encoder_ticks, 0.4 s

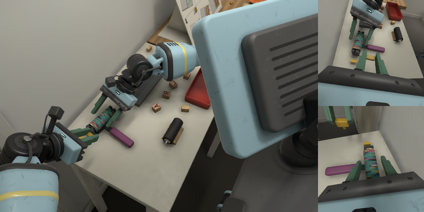R joints 121 23 -86 77 -76 45 -45, 663 21 49, 25 71 -66, 96 -10 26, 57. L joints 148 34 -123 75 -14 61 -83, 616 117 110, -7 -77 -63, -100 9 0, 25. Torso joints 268. Base. Camera 289 324 705, 29 -54 -79, -85 -52 5
3422,2311,1075,2919,1181,2566,1536,57,3731,2434,652,2896,1883,2740,1103,25,268,0,0,2048

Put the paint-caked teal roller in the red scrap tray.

3412,2309,1072,2918,1175,2557,1532,57,3730,2434,652,2896,1883,2740,1103,0,268,0,0,2048
